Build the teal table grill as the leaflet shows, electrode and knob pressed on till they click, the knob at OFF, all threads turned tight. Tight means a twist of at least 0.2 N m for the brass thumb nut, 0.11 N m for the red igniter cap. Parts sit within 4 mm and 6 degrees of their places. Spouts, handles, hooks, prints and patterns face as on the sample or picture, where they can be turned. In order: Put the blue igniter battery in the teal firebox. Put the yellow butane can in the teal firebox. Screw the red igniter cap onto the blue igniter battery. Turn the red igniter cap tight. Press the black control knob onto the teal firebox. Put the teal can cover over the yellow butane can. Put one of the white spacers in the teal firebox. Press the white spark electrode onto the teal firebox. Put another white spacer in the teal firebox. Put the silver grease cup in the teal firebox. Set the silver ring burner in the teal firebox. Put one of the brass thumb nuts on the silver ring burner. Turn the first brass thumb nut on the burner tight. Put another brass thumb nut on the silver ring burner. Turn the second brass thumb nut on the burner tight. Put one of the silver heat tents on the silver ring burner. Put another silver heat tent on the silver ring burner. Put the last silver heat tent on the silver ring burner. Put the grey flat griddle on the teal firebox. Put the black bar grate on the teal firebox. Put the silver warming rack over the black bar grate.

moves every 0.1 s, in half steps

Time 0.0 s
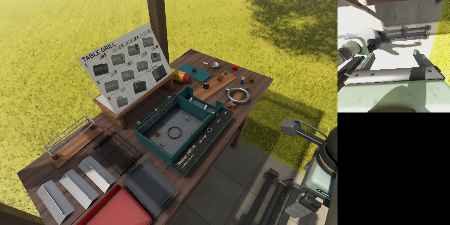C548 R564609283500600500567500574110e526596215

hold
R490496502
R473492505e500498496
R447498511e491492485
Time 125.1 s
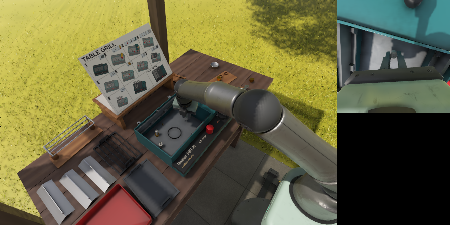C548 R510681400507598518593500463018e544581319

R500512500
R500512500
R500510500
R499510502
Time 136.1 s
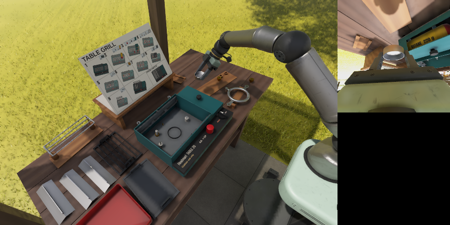C548 R531659454445582486524500403058e593581384

R441478379500456500500
R442478381498458499500
R442478381498458499500
R444478380500458500500
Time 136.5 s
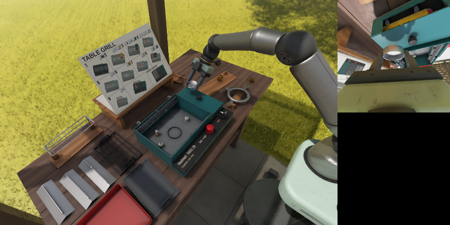C548 R517655428452582469554500416058e589576374

R444478382500460500500
R444478382498462499500
R444482382498464499500e475500458
R445496383500466500500e471506458
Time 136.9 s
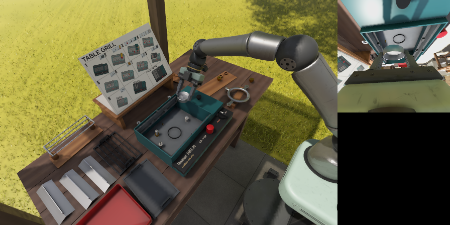C548 R504651402463582457575500434058e585575365

R446516387500468500500e468514464
R453548404499472502500
R463574426499474502500
R478592453498480499500
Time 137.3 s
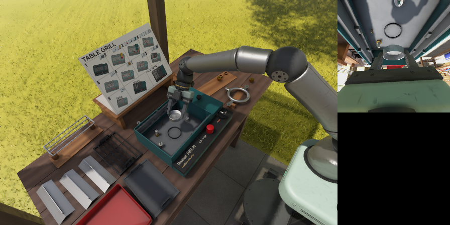C548 R494663383473582450588500452058e577580360

R488598473500488500500
R497584488
R498564495
R500544500500500500500
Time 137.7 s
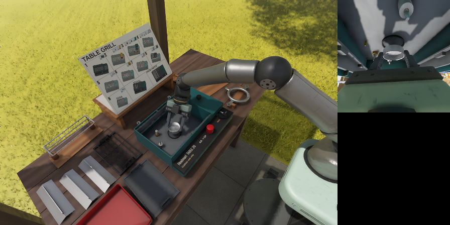C548 R493680381474582449589500455058e571588361

R500530500
R500514500
hold
hold
hold
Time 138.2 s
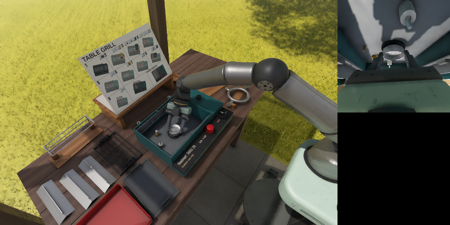C548 R493683381474582449589500455058e570590362

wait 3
R500508500
R498516499
R498516499
R500510500
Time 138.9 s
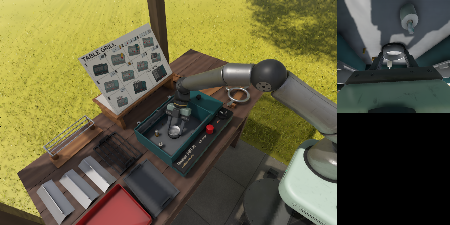C548 R493685381474582449589500455058e570591362

R500506500
hold
hold
R500500500
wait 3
R500500500500500500511
hold
